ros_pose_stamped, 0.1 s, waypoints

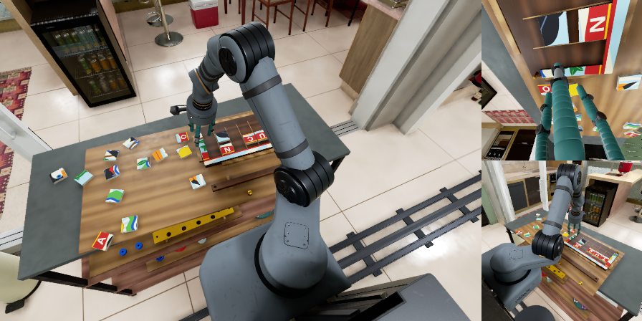R 615 58 84, 22 13 -97, -84 -47 -25, 66. Base. Camera 5 140 767, 52 -22 -82, -39 -92 0
pose: {position: {x: 0.6152, y: 0.0583, z: 0.0841}, orientation: {x: -0.856, y: 0.501, z: -0.060, w: 0.113}}
gripper: {position: 0.0661}
base: {forward: 0.0000, left: 0.0000, turn_left: 0.000}

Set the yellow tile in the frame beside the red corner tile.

pose: {position: {x: 0.6292, y: 0.1203, z: 0.0727}, orientation: {x: -0.780, y: 0.612, z: -0.071, w: 0.106}}
base: {forward: 0.0000, left: 0.0001, turn_left: 0.000}
